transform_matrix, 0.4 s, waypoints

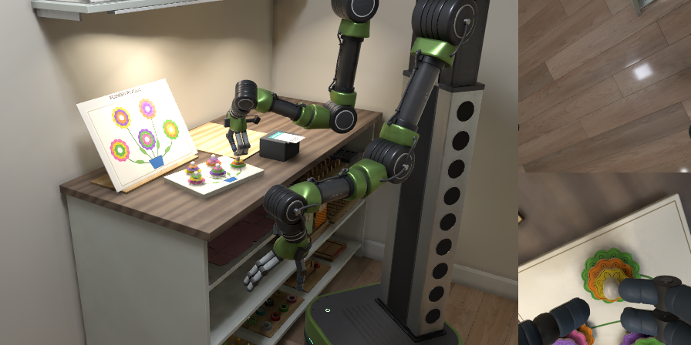R 451 -312 868, 0 0 -100, -12 99 0, 19, tips 0 -19 129, 12 18 132, -12 18 132. L 566 326 765, 32 -11 -94, -95 -7 -31, 126, tips 0 75 145, 12 -74 147, -12 -74 147. Base. Camera 1011 1373 1538, -33 -86 -39, -94 35 1
right matrix: -0.992 -0.123 0.001 0.451 -0.123 0.992 0.003 -0.312 -0.002 0.003 -1.000 0.868; gripper: 0.019; thumb: 0.000 -0.019 0.129; index: 0.012 0.018 0.132; middle: -0.012 0.018 0.132
left matrix: 0.035 -0.947 0.320 0.566 -0.991 -0.074 -0.111 0.326 0.128 -0.314 -0.941 0.765; gripper: 0.126; thumb: 0.000 0.075 0.145; index: 0.012 -0.074 0.147; middle: -0.012 -0.074 0.147
base: 0.000 0.000 0.000

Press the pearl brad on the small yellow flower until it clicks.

right matrix: -0.992 -0.123 0.002 0.469 -0.123 0.992 0.003 -0.319 -0.002 0.003 -1.000 0.928; gripper: 0.049; thumb: 0.000 -0.034 0.128; index: 0.012 0.033 0.131; middle: -0.012 0.033 0.131
left matrix: 0.035 -0.947 0.320 0.566 -0.991 -0.073 -0.110 0.327 0.128 -0.314 -0.941 0.765
